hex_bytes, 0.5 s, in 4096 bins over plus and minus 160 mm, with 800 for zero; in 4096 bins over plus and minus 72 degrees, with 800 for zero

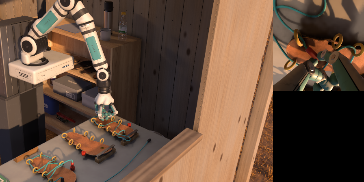R -113 923 1581, 6 99 -13, 38 -14 -91, 37, tips 0 26 108, 9 -3 147, 16 22 108, -16 22 108, -9 -2 147. Base. Camera 975, 3 43 90, 100 -7 0

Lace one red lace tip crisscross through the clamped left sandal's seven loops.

7A58798457F37D78EFC50800800800800800800800800800800800800800800800800800800
